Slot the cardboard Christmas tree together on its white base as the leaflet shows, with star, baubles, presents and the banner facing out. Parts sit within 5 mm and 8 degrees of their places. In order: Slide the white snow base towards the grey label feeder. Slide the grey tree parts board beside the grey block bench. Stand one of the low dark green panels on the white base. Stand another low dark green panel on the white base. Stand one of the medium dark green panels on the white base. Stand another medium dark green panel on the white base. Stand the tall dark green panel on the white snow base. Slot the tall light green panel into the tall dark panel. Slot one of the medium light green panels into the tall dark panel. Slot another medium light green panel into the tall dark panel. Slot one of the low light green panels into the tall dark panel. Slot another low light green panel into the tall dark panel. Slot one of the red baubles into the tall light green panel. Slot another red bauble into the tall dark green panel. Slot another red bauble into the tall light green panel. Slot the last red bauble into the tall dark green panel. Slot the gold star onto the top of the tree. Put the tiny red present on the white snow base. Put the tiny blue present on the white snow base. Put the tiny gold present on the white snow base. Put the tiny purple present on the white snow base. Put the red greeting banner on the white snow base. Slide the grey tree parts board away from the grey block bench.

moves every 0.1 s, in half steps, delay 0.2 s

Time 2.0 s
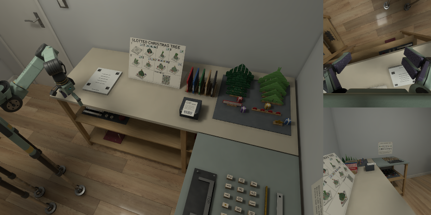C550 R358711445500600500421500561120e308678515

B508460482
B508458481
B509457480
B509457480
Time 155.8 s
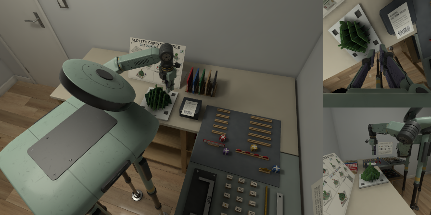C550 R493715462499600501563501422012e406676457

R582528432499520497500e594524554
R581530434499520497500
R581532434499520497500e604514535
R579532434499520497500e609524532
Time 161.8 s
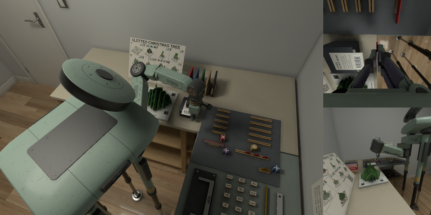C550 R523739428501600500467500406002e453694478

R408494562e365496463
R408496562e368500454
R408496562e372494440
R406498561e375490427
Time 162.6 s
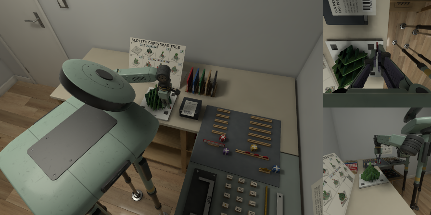C550 R482738456501600500467500406002e392693454

R418516555e444498428
R429520548e458506444
R454522531
R473522518
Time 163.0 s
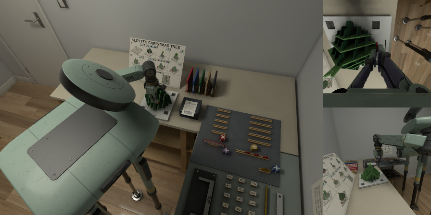C550 R466740466501600499467500405002e381694442

R489514507
R497506501
hold
hold
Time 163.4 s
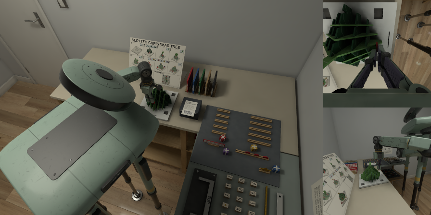C550 R461744469500600500467500405002e377697437

hold
R500504500
R502508501
R501508503
R499508502
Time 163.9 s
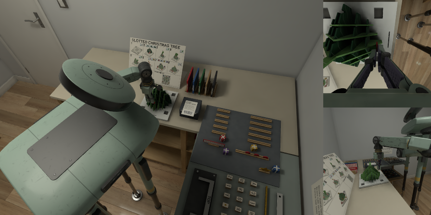C550 R461745469500600500467500405002e377697437

R500510500
R501510498
R500510500
R500508500
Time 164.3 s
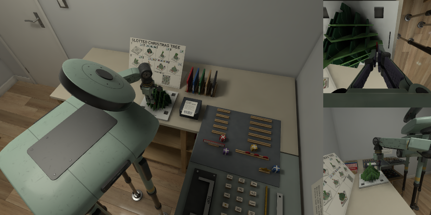C550 R461747470500600500467500405002e377698437

R500508500
R500510500
R500510500
R500508500500500500510
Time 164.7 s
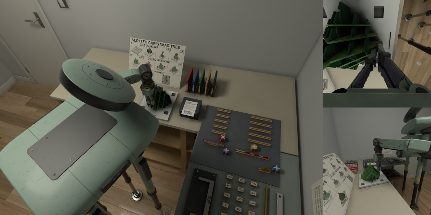C550 R461748470500600500467500405002e377699437

R500506500500500500503
hold
hold
hold
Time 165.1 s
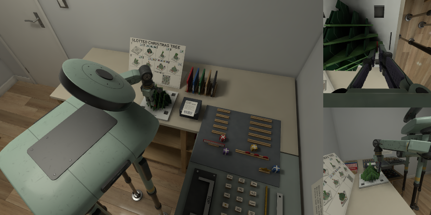C550 R461750470500600500467500405008e377700438

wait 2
R500482500500500500504
R503462499
R514444490
R530436480
R553442467
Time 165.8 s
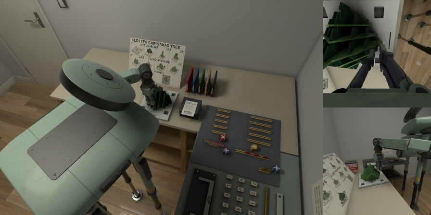C550 R461746470500600500467500405012e377698437

R572456455
R586468444
R594480441
R597492437e583462561
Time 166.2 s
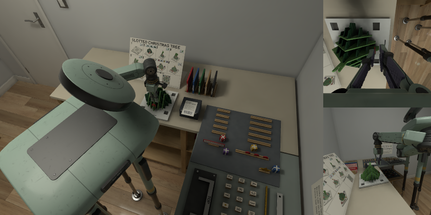C550 R471734463500600500467500405012e384688443

R596498439e592486571
R594504441e604508579
R596508439e619516580
R596510439e623510566
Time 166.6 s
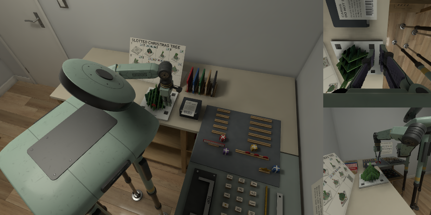C550 R494732449500600500468500405012e408680460

R597512437e632508554
R596514439e634508541
R596518439e633502525
R596518439e635516520
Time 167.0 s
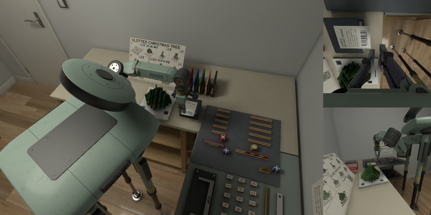C550 R511733437500600500468500405012e428681470

R596518439e632514508
R594522441
R596522441e625514487
R593522443501502498500e623534484
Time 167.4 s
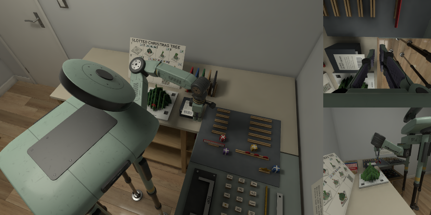C550 R532737424499600500467500405012e457683474

R593526443
R596528439
R596526441
R593528443
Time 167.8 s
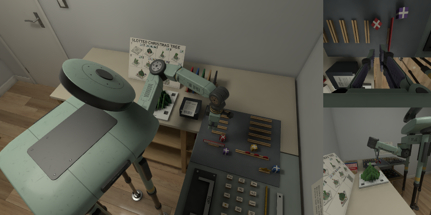C550 R551742411499600500467500406012e483687470

R595530443
R595530443
R593530443
R585530448
